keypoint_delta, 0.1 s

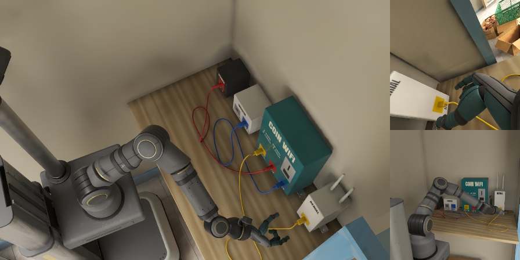R 221 1323 295, 83 19 52, 39 46 -79, 46, tips 13 0 104, 12 80 105, 5 37 62. Base. Camera 2254, -3 90 43, 100 4 0

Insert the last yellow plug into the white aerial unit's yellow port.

R463445489487513511484525517i500500500m500500500 B500500500
